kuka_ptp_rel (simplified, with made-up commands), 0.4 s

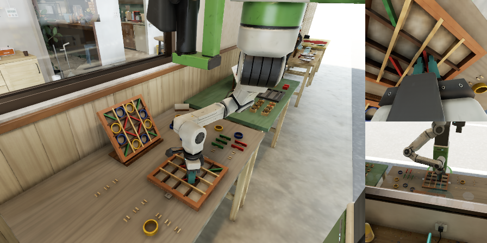R joints 70 55 -130 134 -142 91 31, 493 67 25, 0 0 -100, -71 70 0, 16. Torso joints 527. Base. Camera 175 571 650, 51 -70 -51, -80 -60 2

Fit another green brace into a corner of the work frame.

PTP_REL {A1 0.43, A2 0.13, A3 2.23, A4 2.65, A5 1.68, A6 2.95, A7 0.54}
GRIP(19.9)
